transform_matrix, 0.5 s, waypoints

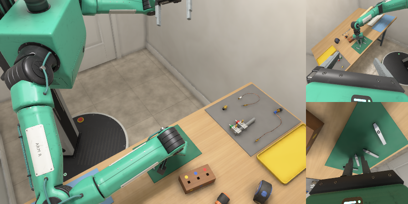R 539 -326 24, 6 37 -93, -98 19 1, 25. L 536 1 400, 3 -76 -65, -88 29 -39, 110. Camera 483 -776 842, -2 65 -76, 100 2 -1
right matrix: -0.174 -0.983 0.064 0.539 -0.910 0.186 0.370 -0.326 -0.376 0.006 -0.927 0.024; gripper: 0.025
left matrix: -0.482 -0.876 0.033 0.536 -0.582 0.291 -0.759 0.001 0.655 -0.385 -0.650 0.400; gripper: 0.110

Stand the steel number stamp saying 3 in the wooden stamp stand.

right matrix: -0.174 -0.983 0.065 0.539 -0.910 0.185 0.370 -0.325 -0.376 0.005 -0.927 0.018
left matrix: -0.482 -0.875 0.034 0.536 -0.582 0.291 -0.760 0.001 0.655 -0.386 -0.649 0.400
